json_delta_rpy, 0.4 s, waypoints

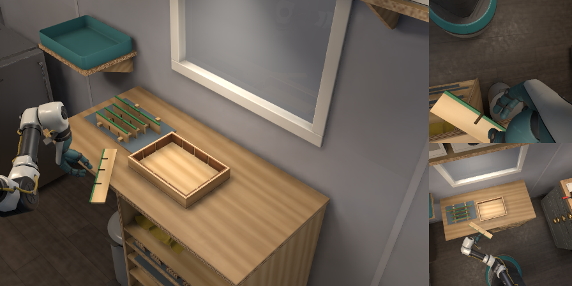R 442 -442 907, -14 -72 -68, 13 67 -73, 22, tips 15 28 125, 24 65 125, 6 65 125, -10 40 66, -22 39 60. Base. Camera -811 -595 1974, 77 -17 -62, -20 -98 3

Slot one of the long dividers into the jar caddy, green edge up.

{"arm": {"position": {"x": 0.5, "y": 0.4, "z": -35.2}, "rotation": {"roll": -27.1, "pitch": 4.7, "yaw": -1.2}, "thumb": {"thumb_x": -0.1, "thumb_y": -0.1, "thumb_z": 0.0}, "index": {"index_x": 0.0, "index_y": -0.4, "index_z": 0.1}, "middle": {"middle_x": 0.0, "middle_y": 0.1, "middle_z": -0.5}, "ring": {"ring_x": -0.1, "ring_y": 0.0, "ring_z": 0.3}, "little": {"little_x": 0.1, "little_y": 0.0, "little_z": -0.7}}}
